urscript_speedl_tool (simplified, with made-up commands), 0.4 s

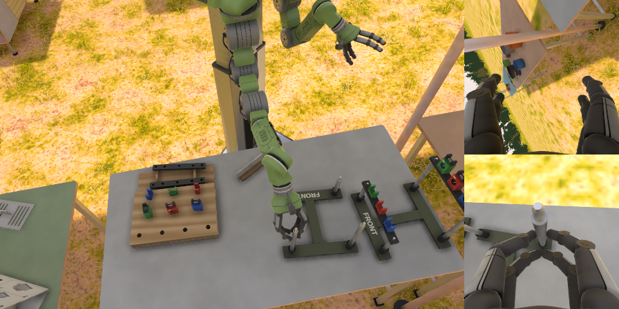R 111 996 378, 17 78 -60, -97 2 -25, 14, tips 17 -15 146, 18 15 146, -18 7 143, -18 -8 143. L 478 856 1083, 72 63 -28, -48 75 45, 126, tips 18 74 147, 18 -74 147, -18 -74 147, -18 74 147. Base. Camera 1139, -7 81 58, 100 9 0

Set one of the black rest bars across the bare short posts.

right: speedl(in_tool([-0.002, -0.001, 0.005, 0.00, 0.00, 0.00]), a=5)
right: rq_move(184)
right: set_thumb([0.003, -0.027, 0.001])
right: set_index([0.000, 0.023, 0.003])
right: set_middle([0.000, 0.041, 0.009])
right: set_ring([0.000, -0.037, 0.009])
left: speedl(in_tool([0.000, 0.000, 0.001, 0.00, 0.00, 0.00]), a=5)
left: rq_move(0)
left: set_thumb([0.000, 0.000, 0.000])
left: set_index([0.000, 0.000, 0.000])
left: set_middle([0.000, 0.000, 0.000])
left: set_ring([0.000, 0.000, 0.000])
set_base([0.000, 0.000, 0.000])
